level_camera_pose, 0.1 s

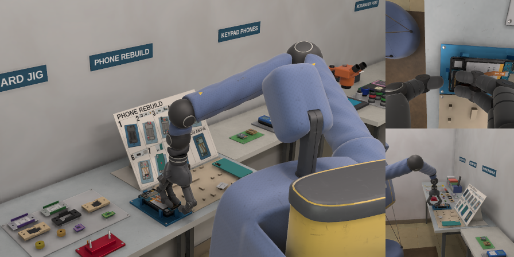R -45 906 1415, -2 100 1, -69 -2 73, 20, tips 0 -23 159, 15 19 157, -15 20 157. Base. Camera 935, 0 40 92, 100 -1 0
R489726604498600501431498573020t500500500i500500500m500500500 B500500500

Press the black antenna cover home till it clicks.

R489727603500600500431500573024i500504506m500504507
